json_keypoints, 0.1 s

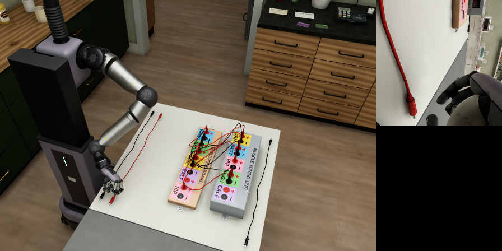R -330 -388 42, -64 -2 -77, 4 -100 0, 10, tips 14 24 91, 14 55 92, 6 36 62, -8 34 55. Base. Camera -943 -949 1185, 67 25 -69, 35 -94 1
{"arm": {"points": [-252.9, -385.3, 133.6, -330.4, -373.4, 41.6, -329.4, -403.0, 41.6], "thumb": [14.2, 23.6, 91.1], "index": [14.4, 55.1, 92.0], "middle": [5.6, 36.5, 62.4], "ring": [-8.4, 33.5, 55.5]}, "base": [0.0, 0.0, 0.000]}

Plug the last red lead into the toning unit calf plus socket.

{"arm": {"points": [-258.9, -386.5, 111.7, -336.4, -375.2, 19.6, -335.1, -404.7, 19.6], "index": [14.3, 54.9, 92.0], "middle": [5.6, 36.8, 62.3], "ring": [-8.4, 33.5, 55.6]}, "base": [-0.1, 0.0, 0.000]}
